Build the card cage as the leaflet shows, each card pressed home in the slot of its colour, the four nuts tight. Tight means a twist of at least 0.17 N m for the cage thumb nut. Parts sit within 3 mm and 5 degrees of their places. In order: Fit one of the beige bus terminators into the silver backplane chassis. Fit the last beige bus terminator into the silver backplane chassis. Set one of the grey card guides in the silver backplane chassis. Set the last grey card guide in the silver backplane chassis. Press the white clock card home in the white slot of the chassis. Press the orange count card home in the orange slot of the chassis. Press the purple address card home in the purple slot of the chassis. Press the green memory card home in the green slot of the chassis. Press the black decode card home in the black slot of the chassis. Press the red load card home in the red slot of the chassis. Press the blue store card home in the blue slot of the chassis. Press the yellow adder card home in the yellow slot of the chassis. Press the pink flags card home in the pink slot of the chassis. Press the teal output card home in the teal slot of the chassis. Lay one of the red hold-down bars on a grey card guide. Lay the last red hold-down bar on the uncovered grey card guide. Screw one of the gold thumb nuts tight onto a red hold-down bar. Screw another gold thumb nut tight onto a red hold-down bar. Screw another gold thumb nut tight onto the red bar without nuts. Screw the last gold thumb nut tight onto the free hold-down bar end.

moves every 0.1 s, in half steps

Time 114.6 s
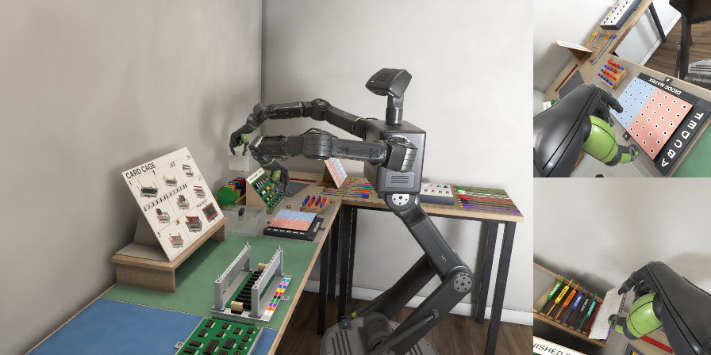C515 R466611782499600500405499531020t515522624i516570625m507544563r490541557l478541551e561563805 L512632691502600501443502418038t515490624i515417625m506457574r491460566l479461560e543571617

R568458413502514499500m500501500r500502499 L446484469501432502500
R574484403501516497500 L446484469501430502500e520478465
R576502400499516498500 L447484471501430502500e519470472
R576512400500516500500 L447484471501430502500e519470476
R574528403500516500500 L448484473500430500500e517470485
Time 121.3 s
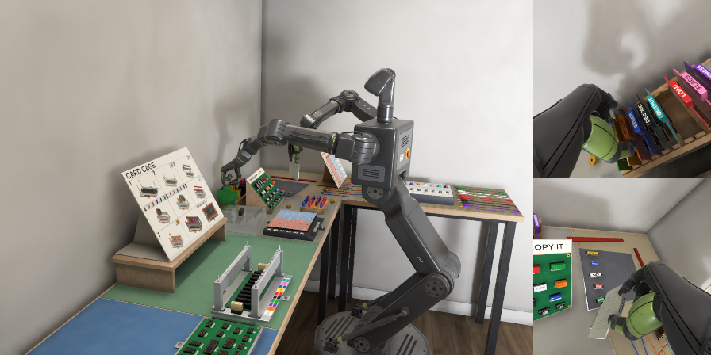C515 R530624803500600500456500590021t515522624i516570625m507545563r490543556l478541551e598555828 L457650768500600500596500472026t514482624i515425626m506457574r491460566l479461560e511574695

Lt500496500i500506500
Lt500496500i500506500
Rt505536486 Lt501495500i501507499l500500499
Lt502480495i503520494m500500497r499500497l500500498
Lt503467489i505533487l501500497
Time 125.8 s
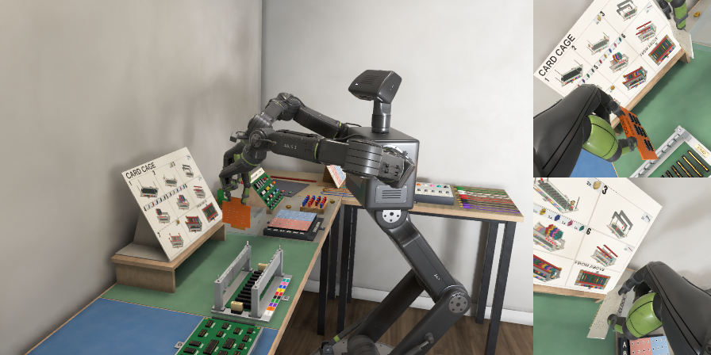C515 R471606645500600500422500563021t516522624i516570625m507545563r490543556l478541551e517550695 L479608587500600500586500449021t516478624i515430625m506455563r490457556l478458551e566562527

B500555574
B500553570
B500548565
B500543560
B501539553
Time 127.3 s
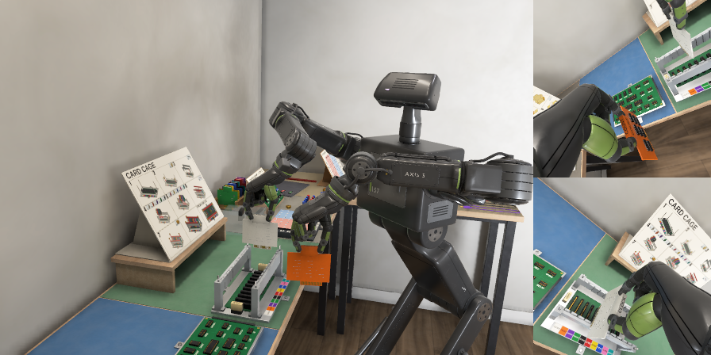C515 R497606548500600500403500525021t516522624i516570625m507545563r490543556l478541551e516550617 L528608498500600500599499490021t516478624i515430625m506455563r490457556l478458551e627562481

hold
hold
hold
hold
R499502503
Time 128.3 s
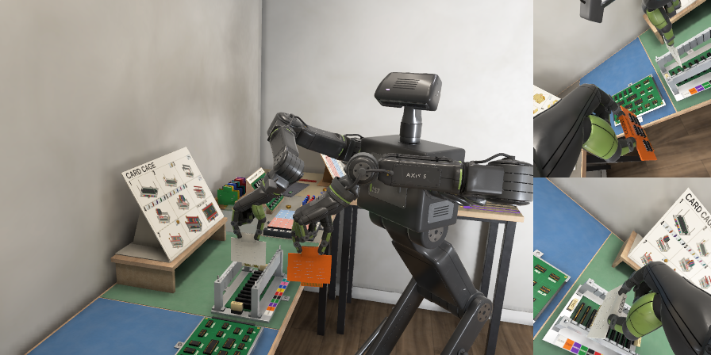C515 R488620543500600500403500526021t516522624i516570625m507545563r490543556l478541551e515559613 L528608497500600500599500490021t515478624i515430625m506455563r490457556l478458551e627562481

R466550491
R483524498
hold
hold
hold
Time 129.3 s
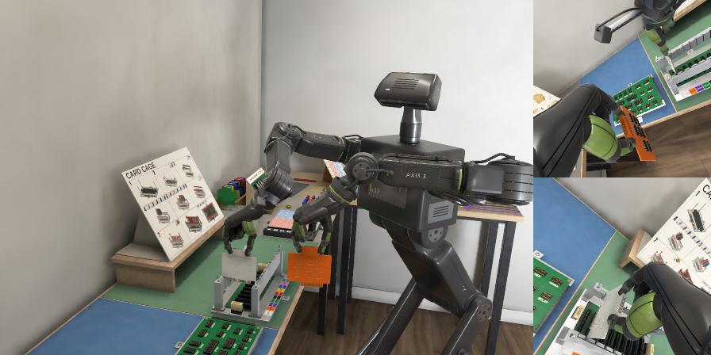C515 R483629541501600500404501527021t516522624i516570625m507545563r490543556l478541551e514565610 L528608498500600500599500490021t514478624i515430625m506455563r490457556l478458551e627562481

R504526503
R500524504
hold
hold
hold
hold
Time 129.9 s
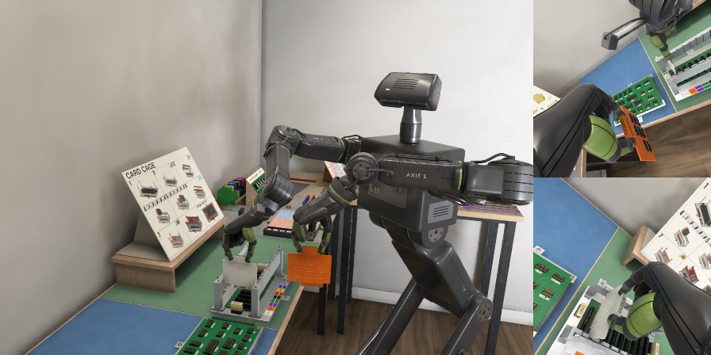C515 R483634541501600499404502527021t516522624i516570625m507545563r490543556l478541551e514568610 L528608498500600500599500490021t514478624i515430625m506455563r490457556l478458551e627562481

hold
R500496504
hold
hold
hold
R501522502
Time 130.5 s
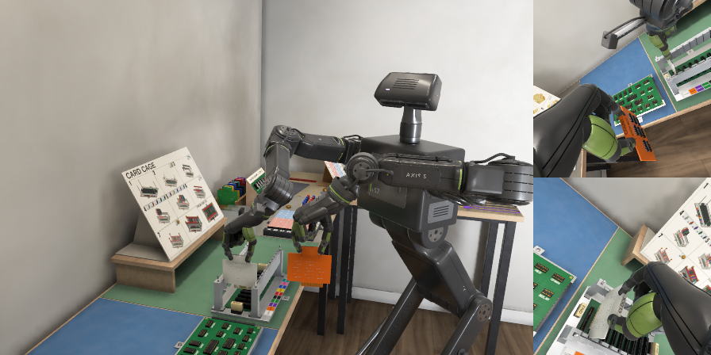C515 R483634541501600499404502527021t516522624i516570625m507545563r490543556l478541551e514567610 L528608498500600500599500490021t514478624i515430625m506455563r490457556l478458551e627562481

R501546502
R501558502
R499554503
R500544504
R500530504
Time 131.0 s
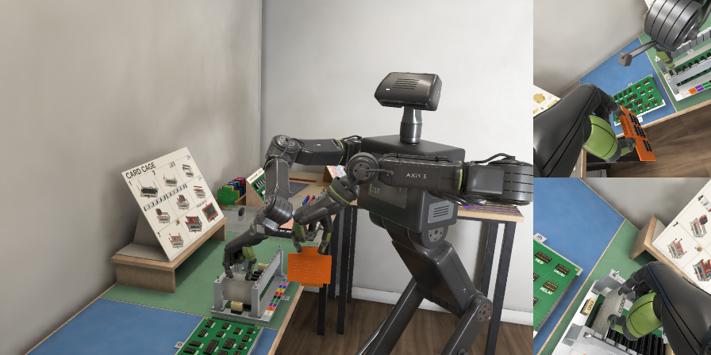C515 R483647541501600499404501527021t516521624i516569625m507545563r490543556l478541551e513575608 L528608497500600500599500490021t514478624i515430625m506455563r490457556l478458551e627562481

R500522504
R501528506
R500528504
hold
hold
hold
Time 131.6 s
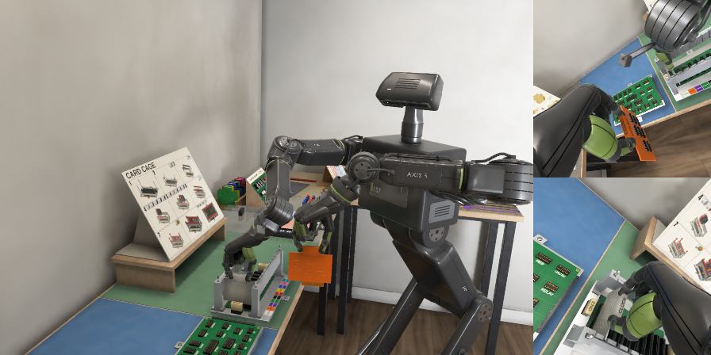C515 R483647541500600498404501527021t515521624i516569625m507545563r490543556l478541551e514576608 L529608498500600500599500490021t514478624i515430625m506455563r490457556l478458551e626562481

R501510506t501520496i502481495
R501496506t500501500i500500501
R501494506t500498500i500502500
R501490506t500497500i500504500
R501464506t500492500i500511500m500499503r500499502l500499501
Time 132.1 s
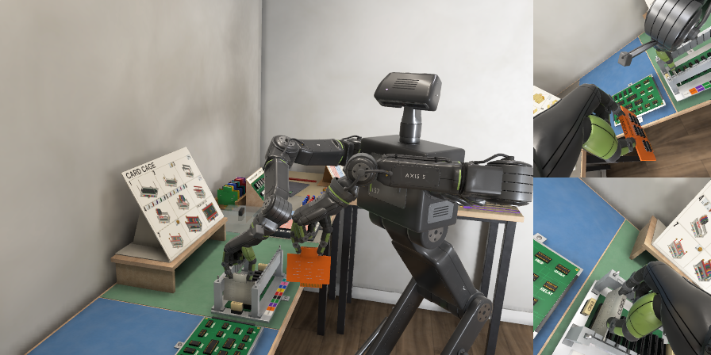C515 R483647541502600499404502527026t516517624i516571625m507545563r490543556l478541551e513575608 L528608497501600500599499490021t514478624i515430625m506455563r490457556l478458551e627562481

R499436512500498500500t499490499i499513500m500499507r500497503l501497503 L500496509
R486440543500488500500m500498508r500498506l501498505 L482504530500502500500
R473458579500480500500t500498500m500499507r500499504 L457512556500506500500
R460480602499474498500i500501500m500500505 L432518578500508500500
R458492610499472498500t500502501r500501504l500500502 L422520590500508500500e409488529
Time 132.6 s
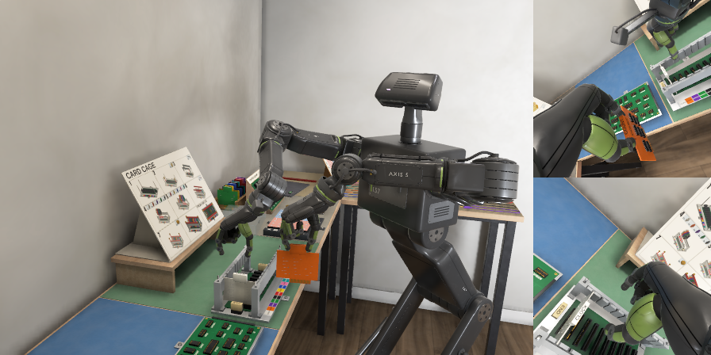C515 R478635555501600499401501514040t515508624i515583625m507543573r490541561l479539556e506565627 L520611507501600500599499486021t514478624i515430625m506455563r490457556l478458551e616560483

R460498611500472500500 L423522594500508500500e407488537
R463498607500470500500t500501500r500500502l500500502 L424522593499508503500e405496542
R464496604500470500500r500500502l500500502 L424522593499508503500e403506548
R463498607500472500500r500499501 L424522593501508502500e403510557
R461498608500472500500 L425526590500508500500e409514563
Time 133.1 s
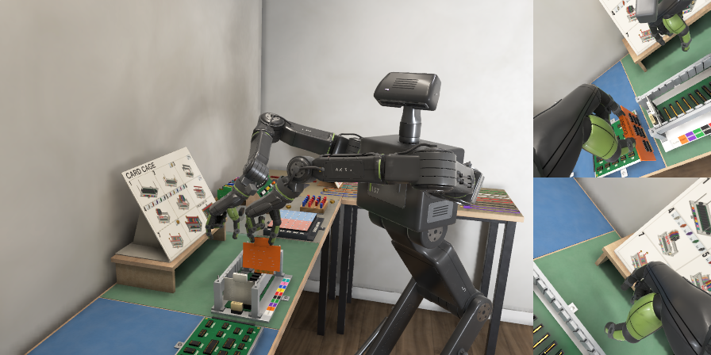C515 R466635585501600500401501486038t515510624i515583625m507544574r490541565l478539559e503564661 L498617533501600500598499478021t514478624i515430625m506455563r490457556l478458551e590559496

R461498608500472500500r500499501l501500501 L430532583500508500500e418524563
R462496605500472500500 L452542559501506502500
R463498598500474500500 L474548532
R471496578500478500500 L492530511
R480496558502484499500
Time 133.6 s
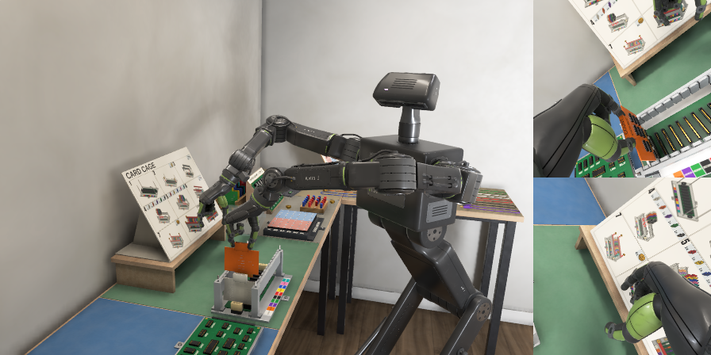C515 R456635612502600500407501463038t515510624i515583625m507544574r490540566l479539560e511569689 L486628547501600500597499474021t514478624i515430625m506455563r490457556l478458551e576566506

R491496531502492499500
R498496510501496502500
hold
R504498498500500500500
hold
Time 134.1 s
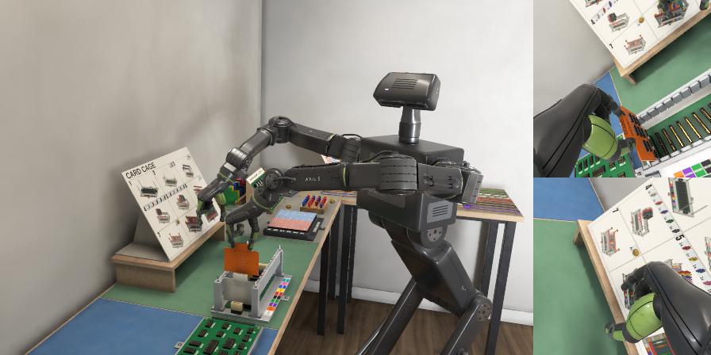C515 R454635616502600500409502459038t515510624i515583625m507544574r490540566l479539560e513571692 L486628547500600500597500474021t514478624i515430625m506455563r490457556l478458551e576566506

hold
hold
R504498498 L504496498
R504498495
hold
L504498498
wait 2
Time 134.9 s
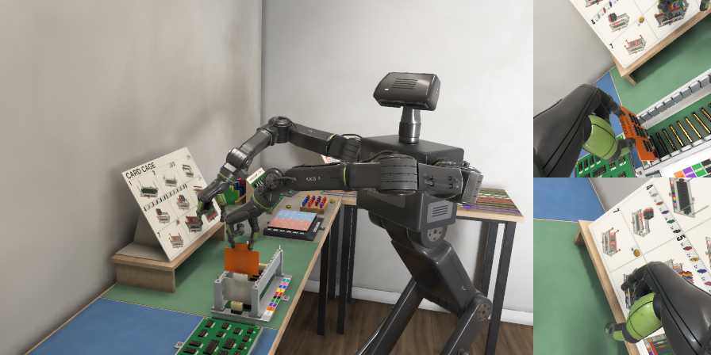C515 R454635616502600500409502459038t515510624i515583625m507544574r490540566l479539560e513571692 L486628547500600500597500474021t514478624i515430625m506455563r490457556l478458551e577566506

L506500503499502498500
L509504504
L506510503499502498500
L504518500
L504522500
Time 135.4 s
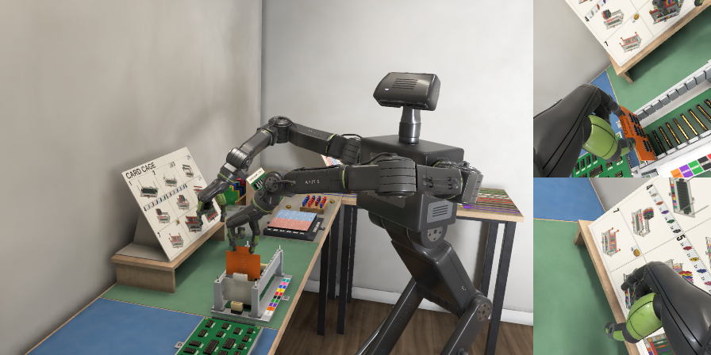C515 R454635616502600500409502459038t515510624i515583625m507544574r490540566l479539560e513571692 L487631547502600499596498473021t514478624i515430625m506455563r490457556l478458551e576567506

L504522500
L502514499
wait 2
L504496500
L504500500
L503522496
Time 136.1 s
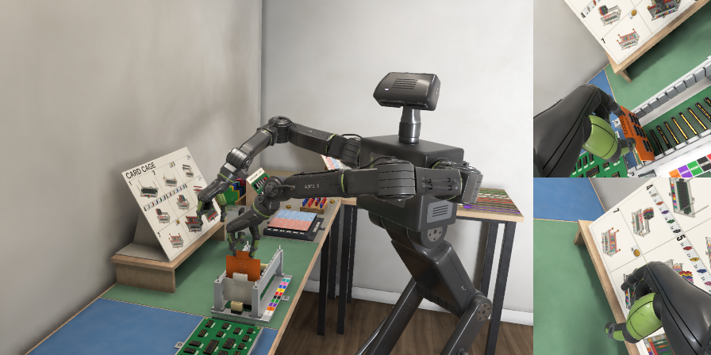C515 R454635616502600500409502459038t515510624i515583625m507544574r490540566l479539560e513571692 L487634547502600499596498473021t514478624i515430625m506455563r490457556l478458551e576569506

L503544492e492524502
L502556495e493524504
L504554498
L504544500
L504530498
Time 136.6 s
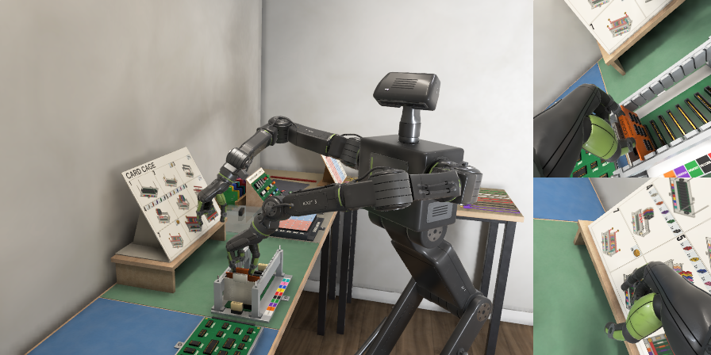C515 R454635616502600500409502459038t515510624i515583625m507544574r490540566l479539560e513570692 L487648547502600500596498473021t514478624i515430625m506455563r490457556l478458551e574575506

L504522498
L506524499
L504524500
L504522498
hold
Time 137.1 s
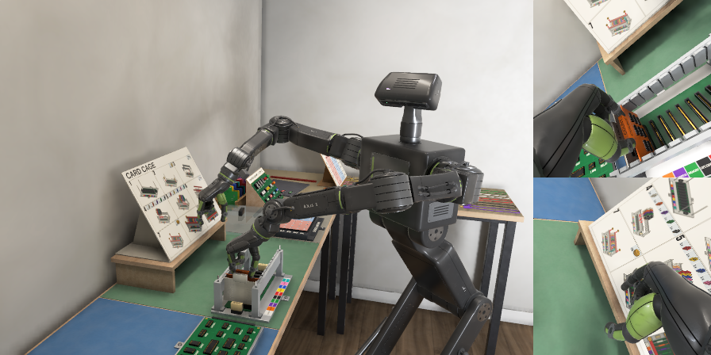C515 R455635616501600500409501459038t515510624i515583625m507544574r490540566l479539560e512570691 L486649547501600500596499473021t514479624i515431625m506455563r490457556l478458551e574577507

hold
R505490502 L505508497t504471491i505528490
R509484504 L505496497t501490498i501510498
R513478507500502500500 L505494497t500501500i500499500
R516472510 L506490499t499503500i499497500
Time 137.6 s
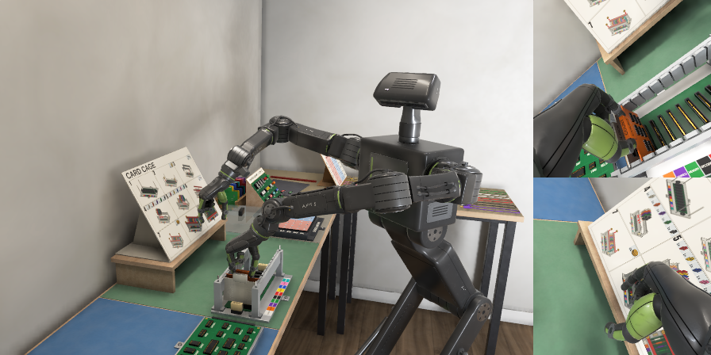C515 R456633617502600500409502459038t515510624i515583625m507544574r490540566l479539560e514570693 L486648547502600500596498473023t515480624i515430625m506455563r490457556l478458551e574576506

R520468512 L505464497t500504500i500495500
R521464514 L507436492501496502500t500513500i500486500m500501505r500502503l500502504e510460497
R522464516501502502500 L519428463501480502500t500510500m500500506r500503504l500501503e526446484
R521464514 L531436430500462500500t500506500i500492500m500500506r500502506l501502506e540446473
R520466512 L540448407500452500500i500499500m500500506r500501503e549450468
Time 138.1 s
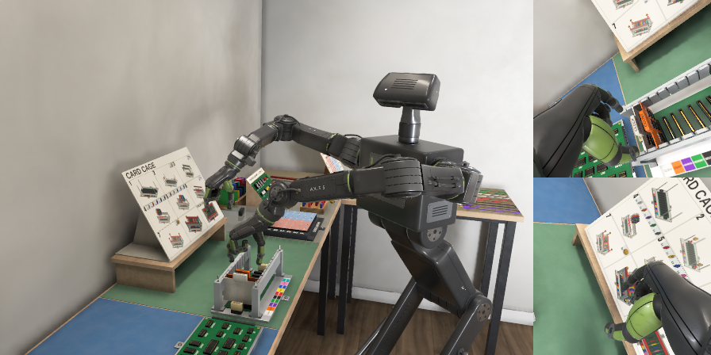C515 R460624621501600500408501460038t515510624i515583625m507544574r490540566l479539560e518570699 L490635538501600500599499488041t514491624i515415625m506455568r490460560l478460554e580566502

R518470509 L541456400500448500500t501499500m500501505r500500502l500500503e549454473
R516476510502502499500 L541462400502446499500m500501504r500500502l500500502
R514478509 L540464407502448499500
R511480508 L534470422500458500500t500499500r500500502
R507484505 L526478442498470501500r500500502l501500501
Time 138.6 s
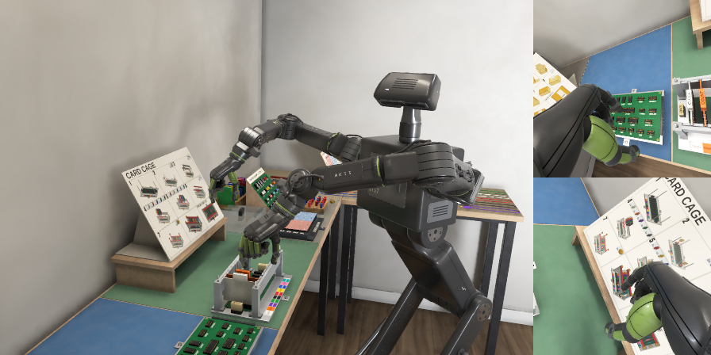C515 R464618623501600501408501461038t515510624i515583625m507544574r490540566l479539560e520569702 L500625513501600501594499534039t515490624i515416625m506456574r490460564l478461558e593557495

R506492503 L514488470499484498500r500500502l501500501e509488500
R503496501 L504494491499494498500r500500502
hold
hold
hold
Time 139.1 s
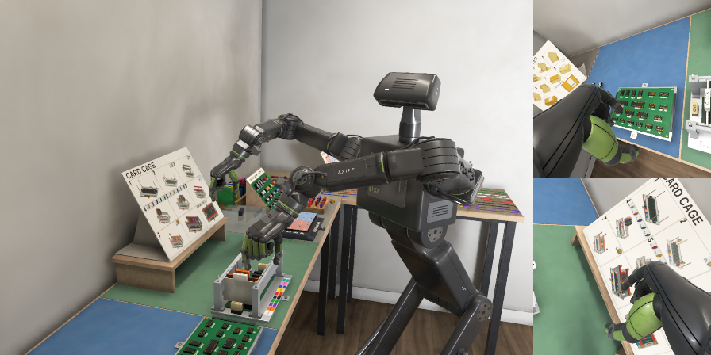C515 R464617624501600501408502461038t515510624i515583625m507544574r490540566l479539560e520570702 L501624509502600501591498541039t515490624i515416625m506456574r490460566l479461559e594555495

hold
B499498497
B498493488
B496485476
L501496506 B493477463
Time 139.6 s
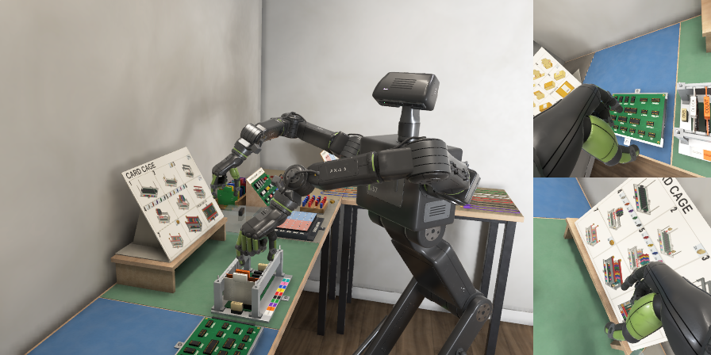C515 R464617634501600501406502466038t515510624i515583625m507544574r490540566l479539560e523569709 L496624518501600501593498536039t515490624i515416625m506456574r490460566l479461559e589555499

B490470452
B487464443
B486460435
B485457429
B483455426
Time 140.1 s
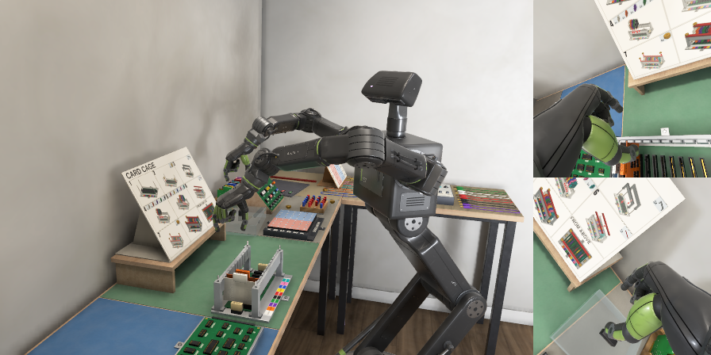C515 R472617693502600500401502489038t515510624i515583625m507544574r490540566l479539560e545570748 L474624573502600500599498513039t515490624i515416625m506456574r490460566l479461559e563555528

B483454424
B483455425
B484456428
B485459434
R503496494500500500500 B488464441
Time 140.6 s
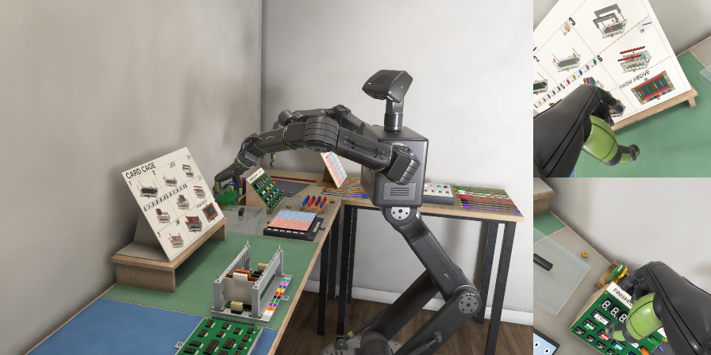C515 R497617754502600499401502516038t515510624i515583625m507544574r490540566l479539560e583570788 L468623638502600499599498486039t515490624i515416625m506456574r490460566l479461559e540555572

B490470451
B492477462
B494484473
B497491485
B500496493
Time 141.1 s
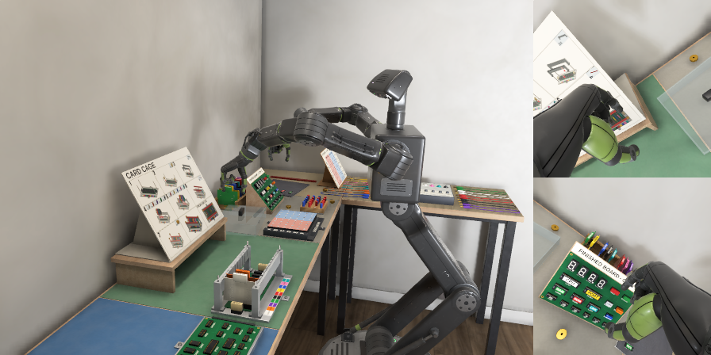C515 R512617776501600499404502527038t515510624i515583625m507544574r490540566l479539560e604569802 L470623664501600499597498475039t515490624i515416625m506456574r490460566l479461559e534555594

B503493489
B506486477
B509477463
B511469451
B512463442
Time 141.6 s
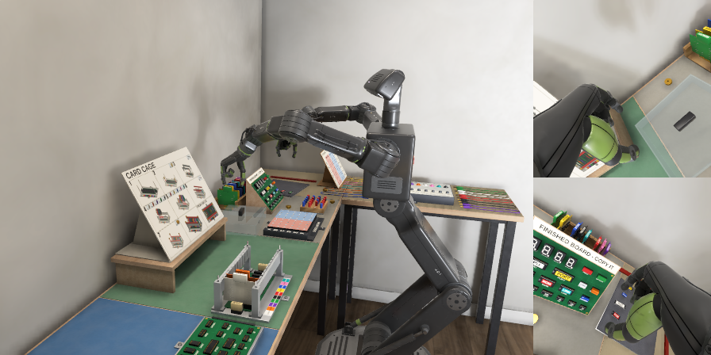C515 R524617800502600499408502539038t515510624i515583625m507544574r490540566l479539560e616570813 L467624694502600500593498463039t515490624i515416625m506456574r490460566l479461559e524555614

B513459435
B513456429
B514454426
B514453424
B514454426
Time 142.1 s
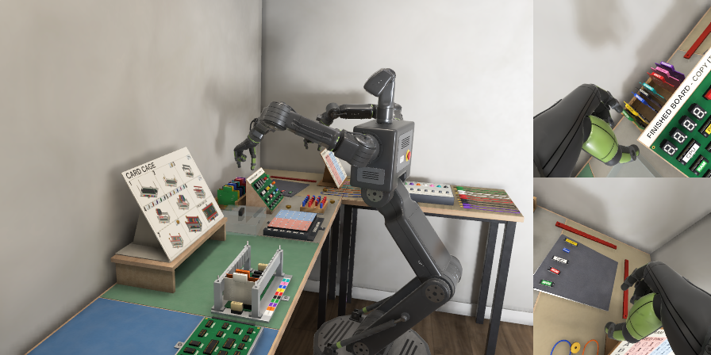C515 R561617848501600499422502563038t515510624i515583625m507544574r490540566l479539560e653570834 L478624761501600499579498439039t515490624i515416625m506456574r490460566l479461559e510555667

B514456429
B513459435
B512464443
B510471453
B507478463
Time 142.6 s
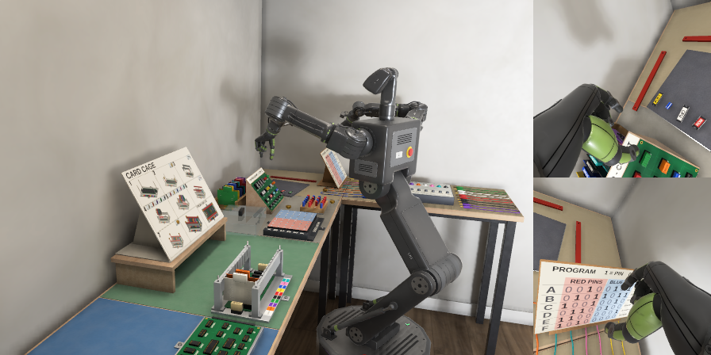C515 R599617878501600498438502578038t515510624i515583625m507544574r490540566l479539560e688570844 L499624811501600498564498423039t515490624i515416625m506456574r490460566l479461559e510555714

B505485475
B503493488
hold
hold
hold
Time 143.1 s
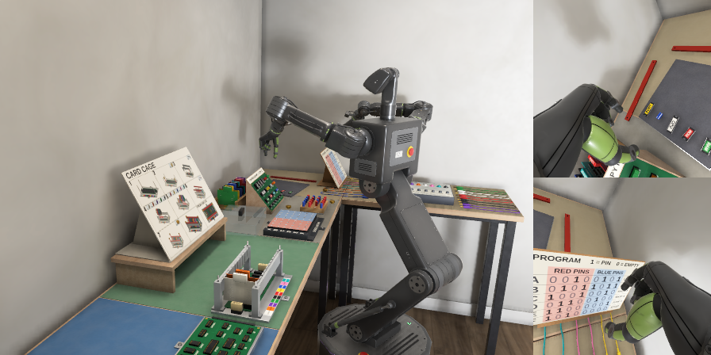C515 R605617880501600499440502580038t515510624i515583625m507544574r490540566l479539560e695569845 L502624817501600499562498421039t515490624i515416625m506456574r490460566l479461559e511555723

hold
hold
hold
hold
hold
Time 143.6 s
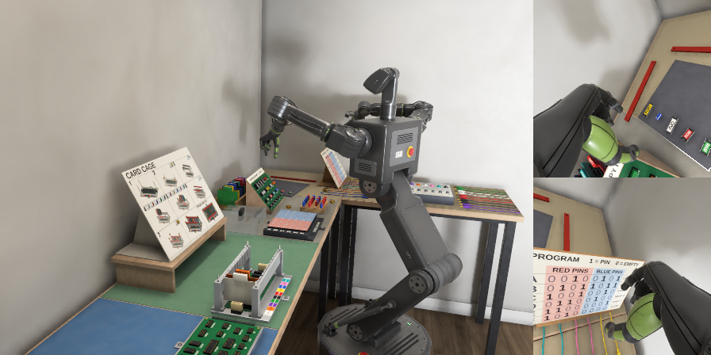C515 R605617881501600498440502580038t515510624i515583625m507544574r490540566l479539560e695570845 L503624818501600499562498421039t515490624i515416625m506456574r490460566l479461559e511555724

L473502482500486500500
L444504470500472500500
L422508462503462501500
L407510456503454501500
L403514451501450502500
